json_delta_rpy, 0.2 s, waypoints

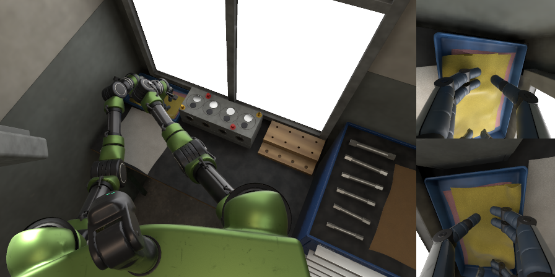R 757 1 42, 9 -9 -99, -81 57 -12, 16, tips 0 -17 145, 12 16 147, -12 16 147. L 848 119 44, 34 -11 -93, 76 -55 34, 17, tips 0 17 145, 12 -16 147, -12 -16 147. Base. Camera -48 -148 1247, 44 0 -90, -15 -99 -7

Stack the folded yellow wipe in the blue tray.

{"right": {"position": {"x": 4.9, "y": -2.7, "z": -10.8}, "rotation": {"roll": 0.1, "pitch": -0.2, "yaw": 0.1}, "thumb": {"thumb_x": 0.0, "thumb_y": -0.7, "thumb_z": 0.2}, "index": {"index_x": 0.0, "index_y": 0.8, "index_z": -0.4}, "middle": {"middle_x": 0.0, "middle_y": 0.7, "middle_z": 0.3}}, "left": {"position": {"x": -0.3, "y": 0.3, "z": -7.9}, "rotation": {"roll": 0.2, "pitch": 0.1, "yaw": 0.1}, "thumb": {"thumb_x": 0.0, "thumb_y": -0.3, "thumb_z": -0.1}, "index": {"index_x": 0.0, "index_y": -0.8, "index_z": -0.2}, "middle": {"middle_x": 0.0, "middle_y": -0.6, "middle_z": -0.2}}, "base": {"forward": 0.1, "left": 0.1, "turn_left": 0.0}}
